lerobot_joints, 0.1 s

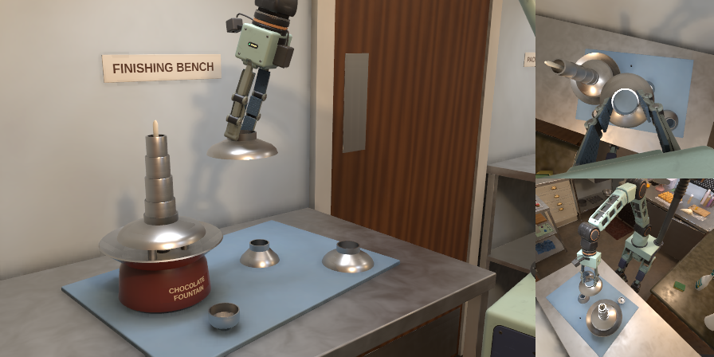R joints 9 22 12 85 2 56 -21, 620 36 318, 29 12 -95, 37 -93 0, 54. Torso joints 402. Base. Camera -83 669 444, 69 -69 -24, -71 -71 -1
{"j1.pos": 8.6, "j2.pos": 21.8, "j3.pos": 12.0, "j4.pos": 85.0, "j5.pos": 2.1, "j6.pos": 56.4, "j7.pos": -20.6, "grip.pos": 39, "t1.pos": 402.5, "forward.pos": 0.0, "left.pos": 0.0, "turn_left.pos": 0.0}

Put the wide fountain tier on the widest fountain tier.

{"j1.pos": 4.9, "j2.pos": 24.2, "j3.pos": 11.6, "j4.pos": 74.3, "j5.pos": 0.3, "j6.pos": 64.0, "j7.pos": -15.4, "grip.pos": 32, "t1.pos": 402.5, "forward.pos": -0.2, "left.pos": -0.2, "turn_left.pos": 0.0}
